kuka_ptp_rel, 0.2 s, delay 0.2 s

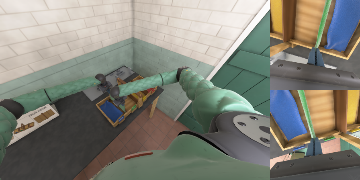R joints 65 36 -96 117 56 -91 59, 599 -80 158, 8 -18 -98, 42 -88 19, 3. L joints 70 29 -93 93 -109 67 91, 789 11 156, 8 -18 -98, -42 89 -19, 3. Torso joints 925. Base. Head -20 48. Camera 141 -28 862, 62 -23 -75, -34 -94 0

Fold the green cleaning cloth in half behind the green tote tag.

R: PTP_REL {A1 -0.41, A2 0.45, A3 -0.52, A4 -0.66, A5 -1.22, A6 0.61, A7 -0.51}
R: GRIP(4.3)
L: PTP_REL {A1 -0.37, A2 -0.96, A3 -0.51, A4 -1.32, A5 -0.44, A6 -1.26, A7 0.16}
L: GRIP(5.6)
SET_torso({t1 2.3})
